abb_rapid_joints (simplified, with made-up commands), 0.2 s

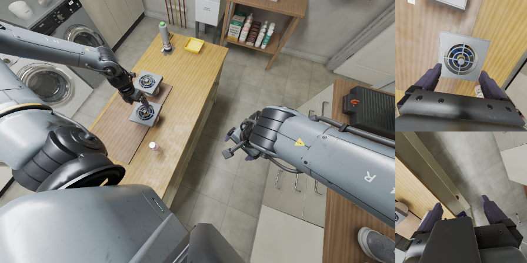R joints 136 -3 -131 112 -34 28 -158, 392 11 350, 0 0 -100, 0 -100 0, 94. L joints 11 112 -54 118 -44 1 -45, 239 554 206, 0 1 -100, 48 -88 0, 89. Torso joints 708. Base. Camera 198 39 855, 24 24 -94, 72 -70 0
T_ROB_R: MoveAbsJ [135.7,-3.2,-131.5,112.2,-34.4,28.3,-157.6], v10, fine, tool0;
T_ROB_R: g_MoveTo 94.0;
T_ROB_L: MoveAbsJ [11.4,111.8,-53.9,118.2,-43.9,1.1,-45.3], v10, fine, tool0;
T_ROB_L: g_MoveTo 88.9;
Set_torso [707.7];
Set_base [0.0,0.0,0.0];

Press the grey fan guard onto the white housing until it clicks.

T_ROB_R: MoveAbsJ [135.7,-3.2,-131.4,112.3,-34.4,28.4,-157.6], v10, fine, tool0;
T_ROB_L: MoveAbsJ [13.5,112.3,-54.5,118.7,-45.4,1.8,-45.3], v50, fine, tool0;
T_ROB_L: g_MoveTo 94.0;
Set_base [-0.1,0.0,0.0];
